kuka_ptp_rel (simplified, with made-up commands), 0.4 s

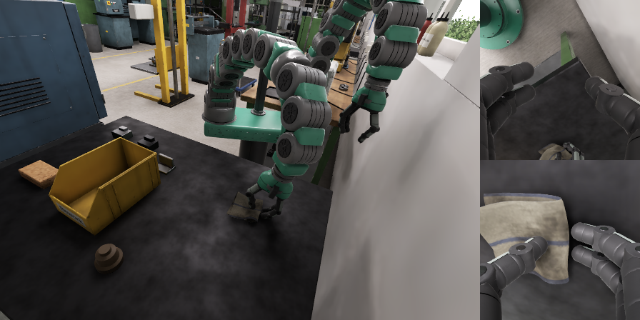R joints -12 18 -7 13 -3 28 -50, 680 -36 20, -6 -23 -97, 28 93 -24, 21, tips 0 -20 145, 12 18 147, -12 18 147. L joints -1 2 7 24 -14 26 -149, 488 257 201, 0 0 -100, 88 47 0, 46, tips 0 32 146, 12 -31 147, -12 -31 147. Camera 1111 -136 512, -80 5 -59, -2 99 10

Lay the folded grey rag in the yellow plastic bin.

R: PTP_REL {A1 -0.07, A2 -0.02, A3 0.26, A4 0.03, A5 0.29, A6 -0.02, A7 -0.37}
R: GRIP(16.6)
R: SET_thumb({thumb_x 0.0, thumb_y 3.1, thumb_z 0.0})
R: SET_index({index_x 0.0, index_y -5.0, index_z 0.3})
R: SET_middle({middle_x 0.0, middle_y -5.0, middle_z 0.2})
L: GRIP(46.3)
